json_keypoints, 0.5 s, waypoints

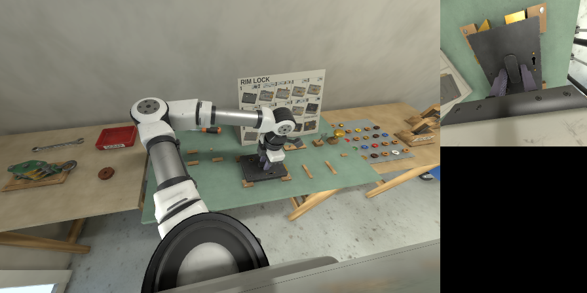R 546 -252 43, 0 -1 -100, -100 -1 0, 30. Base. Head -10 50. Camera 246 -13 549, 63 -11 -77, -17 -99 0
{"arm": {"points": [545.0, -251.0, 162.5, 570.5, -252.0, 42.6, 520.6, -252.4, 42.4]}, "base": [0.0, 0.0, 0.000], "head": [-0.173, 0.871]}

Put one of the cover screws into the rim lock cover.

{"arm": {"points": [549.3, -260.8, 186.6, 571.5, -261.2, 66.8, 528.8, -262.9, 66.5]}, "head": [-0.174, 0.871]}
